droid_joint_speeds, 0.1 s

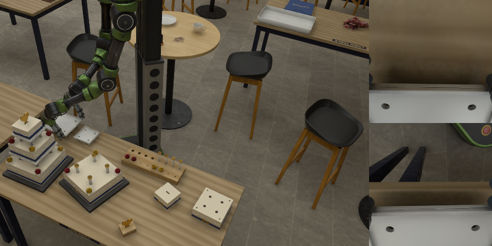R joints -45 -1 72 -43 -70 -79, 391 -16 764, 4 4 -100, -76 65 -1, 126, tips 0 -74 146, 12 73 147, -12 73 146. L joints -4 11 57 42 -47 113, 530 128 763, -4 -5 -100, 66 -75 1, 126, tips 0 73 146, 12 -73 147, -12 -74 146. Torso joints 768. Base. Camera 448 1854 2293, -31 -68 -66, -93 36 7

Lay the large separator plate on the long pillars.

[0.16, -0.22, 0.76, 0.14, 0.00, -0.87, 0.00, 0.000, 0.000, 0.000, 0.000, 0.000, 0.000, 0.000, 0.000, 0.000, -0.04, -0.43, 1.08, -0.61, -0.15, 1.06, 0.00, 0.000, 0.000, 0.000, 0.000, 0.000, 0.000, 0.000, 0.000, 0.000, 0.000, 0.000, 0.000, 0.00]
